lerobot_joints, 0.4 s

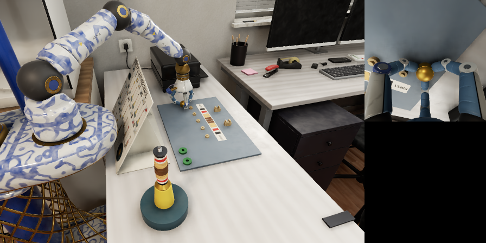R joints -46 64 -27 75 33 48 -78, 549 286 10, 1 0 -100, 3 100 0, 30, tips 0 -24 132, 20 11 132, -20 11 132. Torso joints 577. Base. Camera 284 -670 607, 21 79 -57, 96 -27 -1
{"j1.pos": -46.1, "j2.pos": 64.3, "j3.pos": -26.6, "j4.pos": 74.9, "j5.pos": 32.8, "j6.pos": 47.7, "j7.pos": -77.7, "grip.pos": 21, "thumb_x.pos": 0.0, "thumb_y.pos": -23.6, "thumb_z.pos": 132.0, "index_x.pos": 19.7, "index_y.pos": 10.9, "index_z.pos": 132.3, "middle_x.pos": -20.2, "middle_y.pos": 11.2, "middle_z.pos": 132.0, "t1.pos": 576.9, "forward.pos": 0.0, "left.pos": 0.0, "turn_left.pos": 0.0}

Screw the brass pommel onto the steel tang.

{"j1.pos": -46.2, "j2.pos": 63.0, "j3.pos": -26.9, "j4.pos": 75.3, "j5.pos": 32.3, "j6.pos": 48.5, "j7.pos": -77.5, "grip.pos": 10, "thumb_x.pos": 0.0, "thumb_y.pos": -16.9, "thumb_z.pos": 128.6, "index_x.pos": 9.5, "index_y.pos": 5.8, "index_z.pos": 126.1, "middle_x.pos": -9.9, "middle_y.pos": 5.7, "middle_z.pos": 125.8, "t1.pos": 577.0, "forward.pos": 0.1, "left.pos": 0.1, "turn_left.pos": 0.0}
